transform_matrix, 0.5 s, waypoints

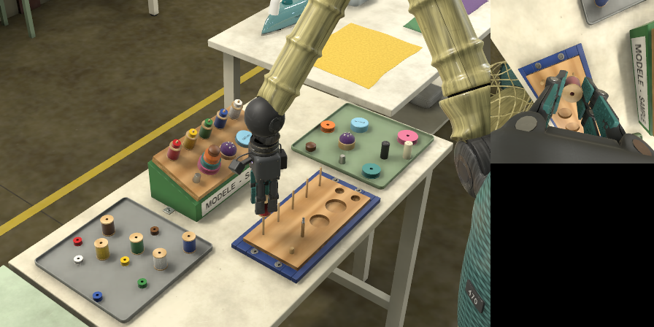R 468 -471 130, -1 0 -100, 2 -100 0, 29. Base. Camera 794 785 1204, -18 -78 -60, -98 22 0
matrix: 1.000 0.016 -0.008 0.468 0.016 -1.000 0.000 -0.471 -0.008 0.000 -1.000 0.130; gripper: 0.029
base: 0.000 0.000 0.000

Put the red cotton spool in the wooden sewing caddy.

matrix: 1.000 0.016 -0.007 0.470 0.016 -1.000 -0.002 -0.473 -0.007 0.002 -1.000 0.126; gripper: 0.000
